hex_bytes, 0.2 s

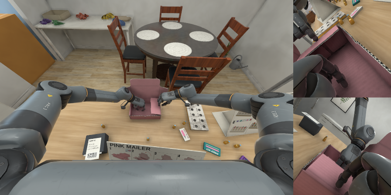R 108 631 390, -34 94 0, -94 -34 0, 4, tips 16 30 123, 25 58 124, 6 43 75, -13 41 67. L -52 703 387, 0 100 0, -100 0 0, 11, tips 17 -27 123, 25 -64 124, 6 -44 75, -13 -40 67. Base. Head 0 54. Camera 722, 0 81 58, 100 0 0

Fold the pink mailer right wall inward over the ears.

8007F589198B7F87FEE7480080080080181B7FC800800800800800800801804804800800800DCB800800800800800800800800800800800800800800804800800
